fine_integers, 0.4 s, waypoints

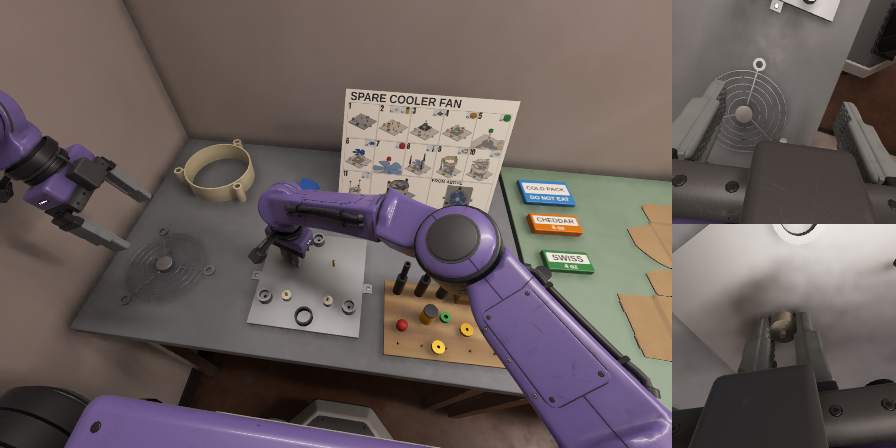R 475 161 28, 0 1 -100, -34 -94 -1, 21. L 382 396 273, 6 -37 -93, -99 -17 1, 94. Base. Head 8 54. Camera 123 10 680, 58 8 -81, 13 -99 0
47529,16074,2833,-30890,5364,-1,2088,38156,39596,27293,21859,-18429,4203,9400,0,0,0,1343,9417

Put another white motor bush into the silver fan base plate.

47527,16101,2333,-30887,5367,-2,1288,38156,39605,27288,21859,-18431,4202,9400,1,1,0,1340,9418
